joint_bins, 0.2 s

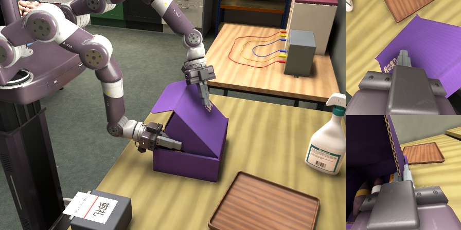R joints -19 62 49 66 19 -80 1, 588 -78 994, 99 2 -13, 1 -100 -4, 7. L joints -6 61 -8 82 -141 -27 100, 642 69 1089, 36 -32 -88, -78 -62 -9, 0. Torso joints 886. Base. Camera 833 -945 1659, -25 82 -52, 95 30 2

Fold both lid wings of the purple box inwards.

128 128 128 128 128 128 128 18 127 128 130 130 134 132 122 0 128 128 128 128
